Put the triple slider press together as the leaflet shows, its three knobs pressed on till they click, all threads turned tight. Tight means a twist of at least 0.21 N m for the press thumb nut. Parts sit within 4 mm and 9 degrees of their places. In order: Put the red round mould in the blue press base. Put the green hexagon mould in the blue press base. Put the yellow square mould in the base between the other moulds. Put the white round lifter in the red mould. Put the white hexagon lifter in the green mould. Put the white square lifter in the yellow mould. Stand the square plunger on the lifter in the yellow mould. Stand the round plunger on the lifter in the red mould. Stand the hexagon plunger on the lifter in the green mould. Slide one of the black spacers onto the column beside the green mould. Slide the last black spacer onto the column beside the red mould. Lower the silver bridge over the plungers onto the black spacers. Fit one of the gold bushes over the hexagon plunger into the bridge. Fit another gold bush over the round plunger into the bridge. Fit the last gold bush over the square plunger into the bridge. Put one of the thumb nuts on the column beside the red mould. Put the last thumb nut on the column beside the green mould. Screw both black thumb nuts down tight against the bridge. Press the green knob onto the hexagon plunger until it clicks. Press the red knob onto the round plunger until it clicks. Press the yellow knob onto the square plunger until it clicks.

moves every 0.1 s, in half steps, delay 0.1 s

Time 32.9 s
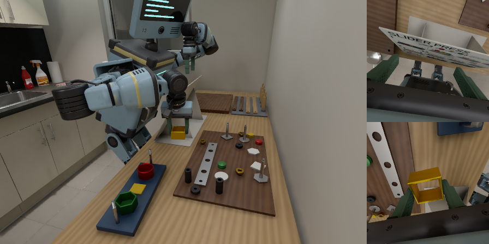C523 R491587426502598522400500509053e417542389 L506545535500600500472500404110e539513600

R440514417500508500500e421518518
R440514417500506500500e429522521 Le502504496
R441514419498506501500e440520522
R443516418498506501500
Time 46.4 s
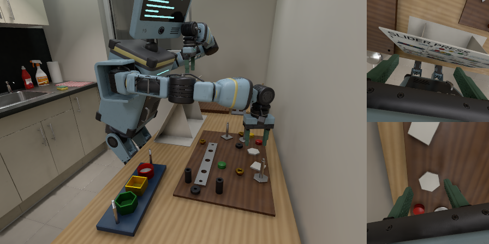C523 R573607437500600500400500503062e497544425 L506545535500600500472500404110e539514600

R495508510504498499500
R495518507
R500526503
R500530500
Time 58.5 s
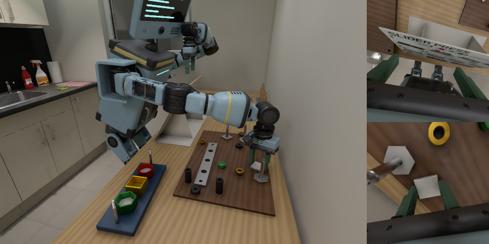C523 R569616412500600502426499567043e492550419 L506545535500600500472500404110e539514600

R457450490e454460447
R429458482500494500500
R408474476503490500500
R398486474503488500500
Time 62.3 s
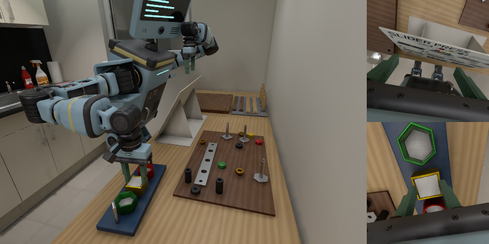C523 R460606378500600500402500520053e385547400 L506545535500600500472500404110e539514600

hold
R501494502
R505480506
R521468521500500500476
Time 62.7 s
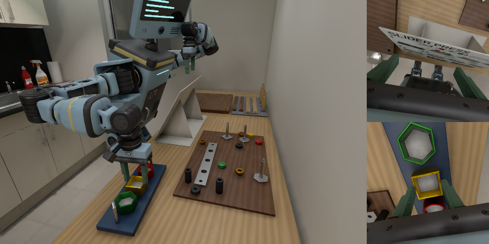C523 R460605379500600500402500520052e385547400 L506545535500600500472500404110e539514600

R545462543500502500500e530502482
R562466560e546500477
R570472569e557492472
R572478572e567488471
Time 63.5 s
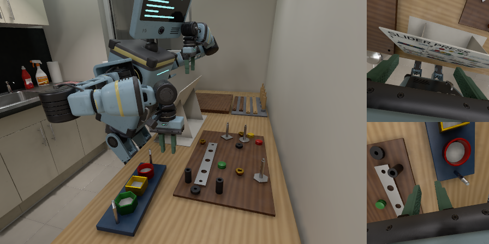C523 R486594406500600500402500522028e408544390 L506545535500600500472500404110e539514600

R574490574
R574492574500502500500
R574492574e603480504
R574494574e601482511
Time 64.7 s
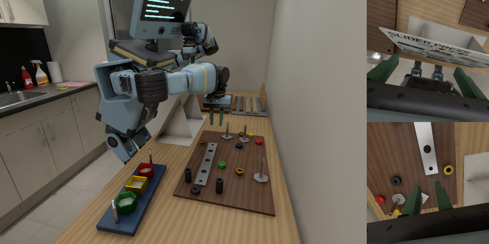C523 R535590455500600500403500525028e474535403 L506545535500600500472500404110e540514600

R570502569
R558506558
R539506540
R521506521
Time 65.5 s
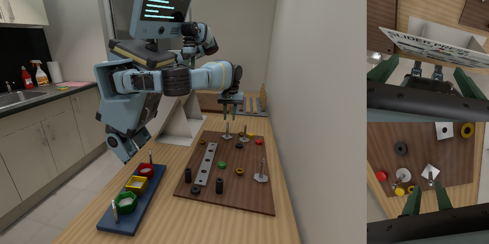C523 R551592471500600501404500526028e492535420 L506545535500600500472500404110e539514600

R494504505500502500500
R489510509501502502500
R492520507
R497530503
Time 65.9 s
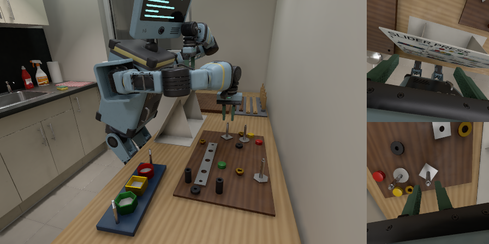C523 R549593473500600501404500527028e492536419 L506545535500600500472500404110e540514600

R500542500
R500546500
R500540500
R500530500
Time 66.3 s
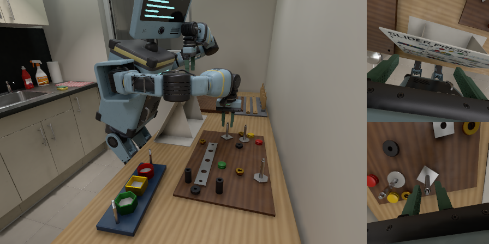C523 R549602473500600501404499527028e493540419 L506545535500600500472500404110e540514600

R500522500
R500516500
R500510500
hold
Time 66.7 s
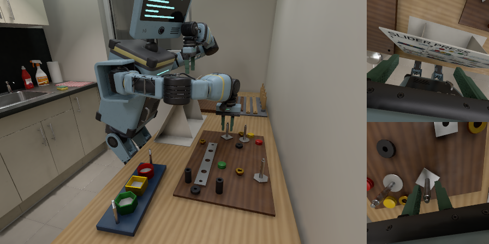C523 R549607473500600501404499527028e493543420 L506545535500600500472500404110e540514600

hold
R500498500500500500479
R500500500
hold
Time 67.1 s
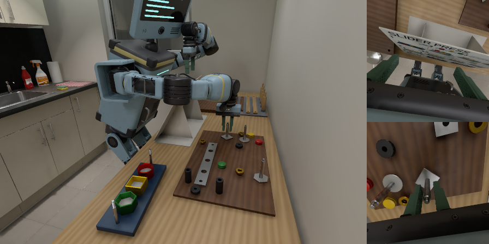C523 R549607473500600501404499527016e493543420 L506545535500600500472500404110e540514600

hold
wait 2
R499486498500500500504
R495470494
R474460472500504500500
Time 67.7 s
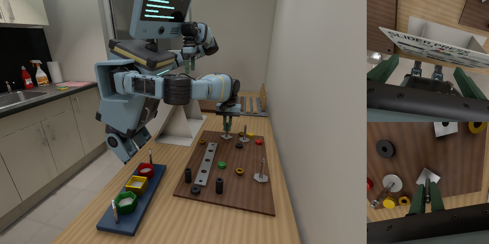C523 R549606473500600501404499527011e493542419 L506545535500600500472500404110e540514600

R449460449500506500500
R433466434503510500500e434480435
R428476428501514502500e422482433
R426484426501516502500
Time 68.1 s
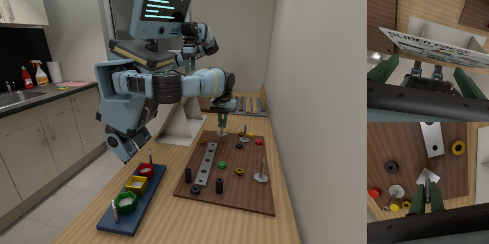C523 R540598463500600501405500532011e483538409 L506545535500600500472500404110e540514600

R425486428500518500500
R425490428498518501500
R426490426500518503500
R426492426501520502500
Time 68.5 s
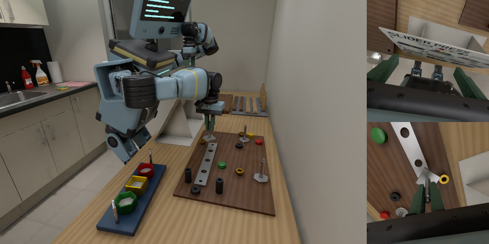C523 R523595446501600501410500544011e463537396 L506545535500600500472500404110e540514600

R426494426500520500500
R426496426498518501500
R426496426500518503500
R428496428501520502500
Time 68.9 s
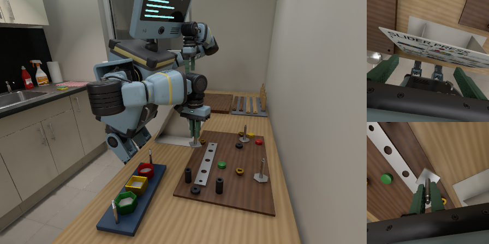C523 R507593429500600501418500557011e440539389 L506545535500600500472500404110e540514600

R426496426500520500500
R425498425500518500500
R426500426498518501500
R426500426498520501500
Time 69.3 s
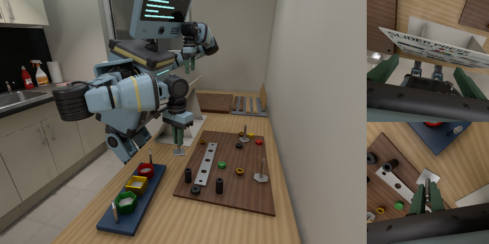C523 R491593413500600502427499568011e416542389 L506545535500600500472500404110e540514600

R426500426500520500500e413516522
R425502425501518502500e421520525
R428504428500516503500e431520527 Le498494504
R430504428498514501500e438516529
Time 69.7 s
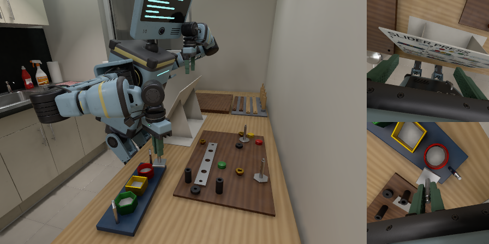C523 R474593396500600502437498578011e397546394 L506545535500600500472500404110e540515600

R434506433500512500500e447512527
R450508451500508500500
R470506468
R484504485498502501500
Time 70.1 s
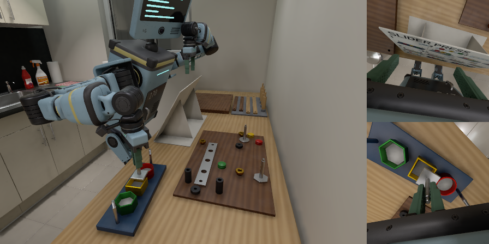C523 R460594382500600502445499583011e385549399 L506545535500600500472500404110e539514600

R496500495
hold
hold
R506500495499502498500
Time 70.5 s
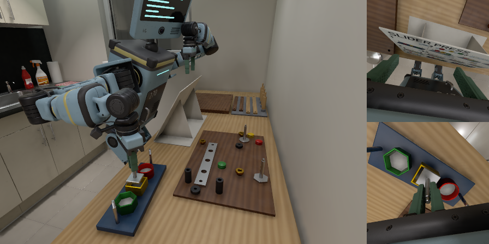C523 R459595380500600501445499584011e384549400 L506545535500600500472500404110e539514600

R509500492
R508504493
R503508497
R500512500
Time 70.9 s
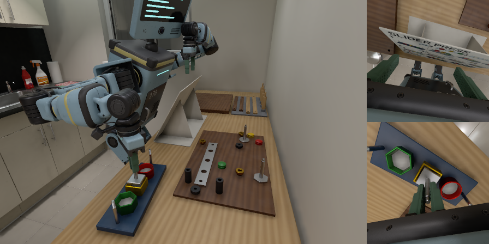C523 R460595379501600501446500584011e385548399 L506545535500600500472500404110e539514600

R498514501
R500516500
R500518500
R500516500
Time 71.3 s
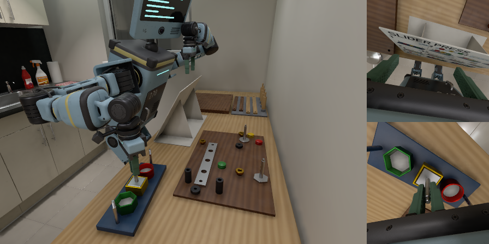C523 R460598379501600501446500584011e385548400 L506545535500600500472500404110e539514600

R500512500
hold
hold
hold
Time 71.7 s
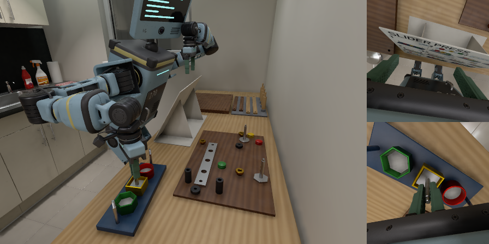C523 R460601379501600501446500584011e385548400 L506545535500600500472500404110e539514600

R500502500500500500514
hold
hold
hold
R500490500
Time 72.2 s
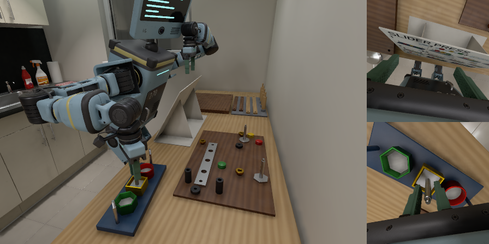C523 R460601379501600501446500584025e385548400 L506545535500600500472500404110e539514600

R500474500
R508458506e509504495
R523444517e524502488
R544446533e540494479
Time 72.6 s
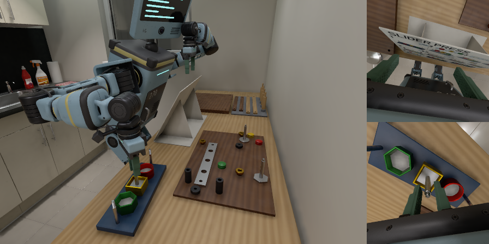C523 R460596379501600501446500584025e385548399 L506545535500600500472500404110e539514600

R567468551e557486472
R582488562500502500503
R587494565
R587496565500500500500
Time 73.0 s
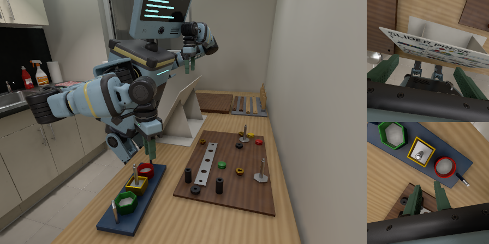C523 R474588389501600500447500585028e397546394 L506545535500600500472500404110e539514600

R584498565
R584498565
R586498563
R586498563
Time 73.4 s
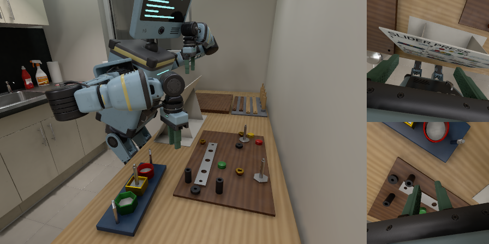C523 R493587404500600500447500585028e417542389 L506545535500600500472500404110e539514600

R586500563e599480502
R584502565e601476511
R586500563e602482518
R586502563499502498500
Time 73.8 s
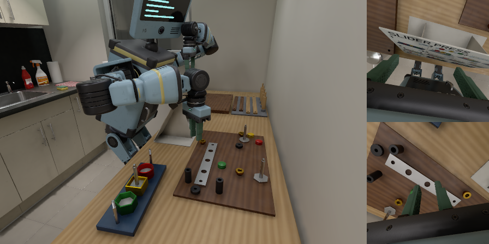C523 R512587419500600501447500585028e440537389 L506545534500600500472500404110e539513600

R586504563
R586502563
R584502565
R584504565
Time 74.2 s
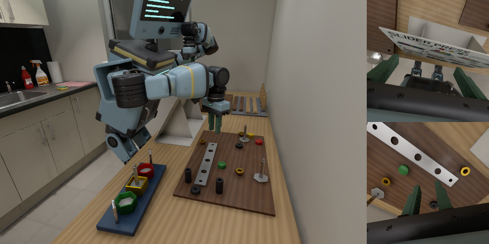C523 R531588433500600500447500585028e462536396 L506545535500600500472500404110e539514600

R587504565e586494558
R586504563e584496565
R585506562e577498568
R585510562
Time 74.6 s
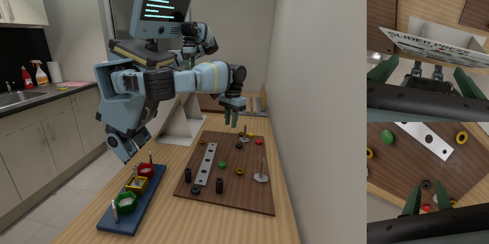C523 R549588448500600501447500585028e482535409 L506545535500600500472500404110e539513600

R583508560
R570510551499500498500
R548508535
R526506518
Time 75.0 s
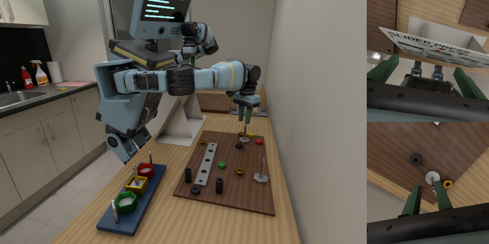C523 R567591461500600501447499585028e497536426 L506545535500600500472500404110e539514600

R510502505
hold
hold
hold
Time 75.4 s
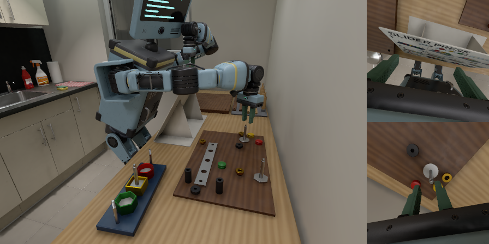C523 R570592464500600501447500585028e500537430 L506545534500600500472500404110e539514600

R495504507
R493510514503500500500
R495522510
R500532503
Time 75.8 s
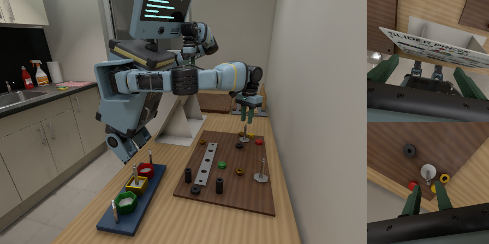C523 R569593465500600502447499585028e499537430 L506545535500600500472500404110e539514600

R500542500
R500546500
R499540498
R500530500
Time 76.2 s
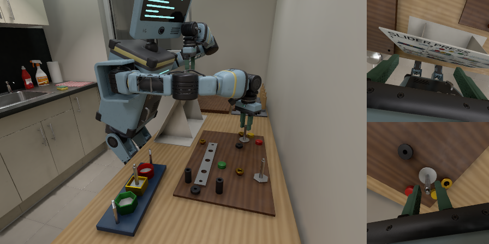C523 R569602465500600502448499585028e500542430 L506545535500600500472500404110e539514600

R500522500
R500518500
hold
hold
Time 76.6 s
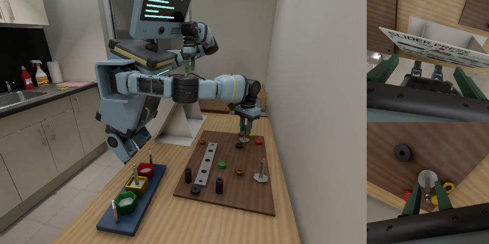C523 R569607465500600502448499585028e500544430 L506545535500600500472500404110e539514600

R500500500500498500479
hold
R500502500500500500500
hold
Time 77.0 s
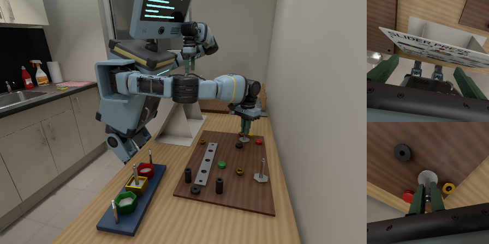C523 R569607465500600502447499585012e500545430 L506545535500600500472500404110e539514600

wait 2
R500486500500500500504
R495470497
R469460482
R440460464
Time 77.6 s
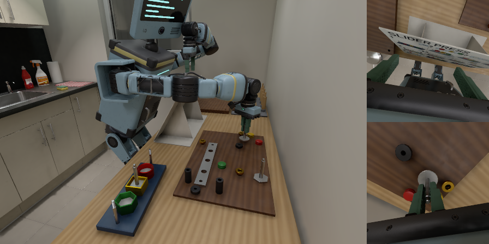C523 R569604465500600502447499585011e499543429 L506545535500600500472500404110e539514600

R423466453
R415476449
R412484446e428484428
R412488446
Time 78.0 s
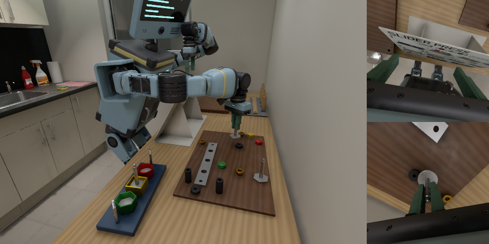C523 R553597456501600501447499585011e487539413 L506545534500600500472500404110e539514600

R412490446501500502500
R409490446
R410490448
R413492448
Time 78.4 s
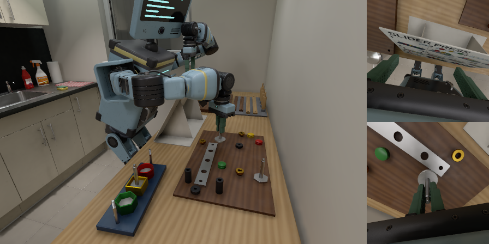C523 R534594443501600501447499585011e469538399 L506545535500600500472500404110e539514600

R412496446
R412496446501500502500
R412496446
R412496446
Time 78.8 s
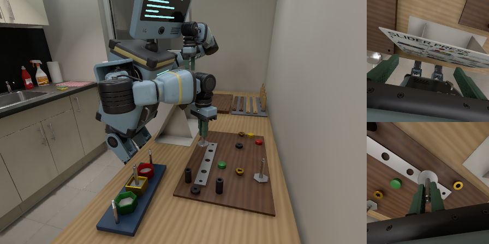C523 R515593431501600502447499585011e448539391 L506545535500600500472500404110e539514600

R413498448
R413500448
R412500446
R412500446
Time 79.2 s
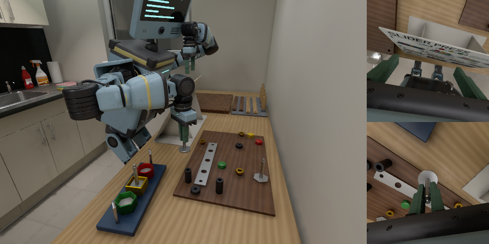C523 R496593419501600502447499585011e423542388 L506545535500600500472500404110e539514600

R415502447
R415504447e399518526
R416504448e404522532
R423506453501500502500e418520536
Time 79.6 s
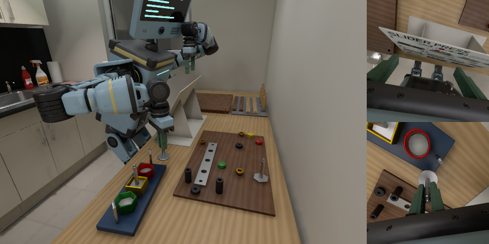C523 R476593407501600501447499585011e399545393 L506545535500600500472500404110e539514600

R443506464
R463508479
R484504490
hold
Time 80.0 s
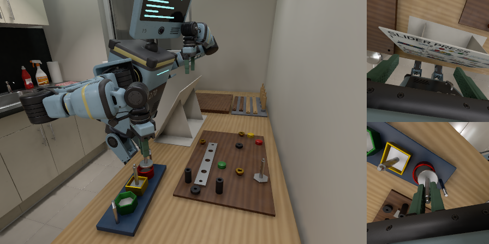C523 R463595399500600502447498585011e386548399 L506545535500600500472500404110e539514600

hold
hold
R502498493498500501500
R505500488496500501500
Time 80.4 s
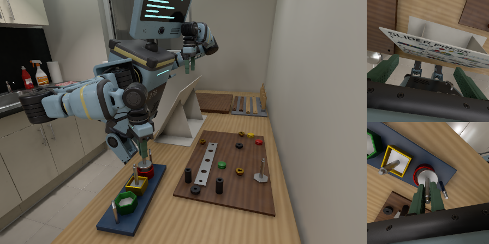C523 R463595399500600502447499585011e385548400 L506545535500600500472500404110e539514600

R505504490
R500510497
R498512501
R498514501
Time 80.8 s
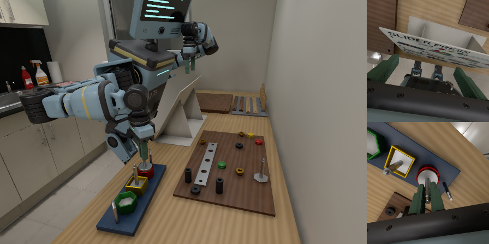C523 R463596397500600500447500585011e386548399 L506545535500600500472500404110e539514600

R500516500
R500516500
R500514500
R500512500
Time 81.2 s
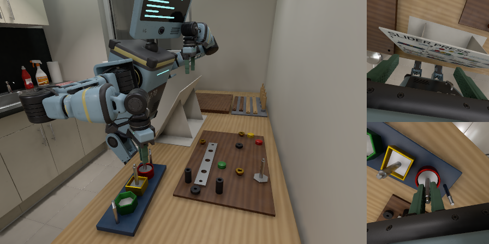C523 R463600397500600500447500585011e386547399 L506545535500600500472500404110e539514600

hold
hold
hold
R500500500500500500514
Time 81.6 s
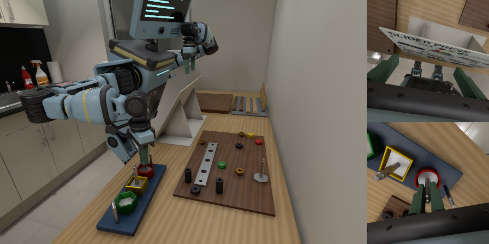C523 R463601397500600500447500585011e385547399 L506545535500600500472500404110e539514600

hold
hold
hold
R500492500
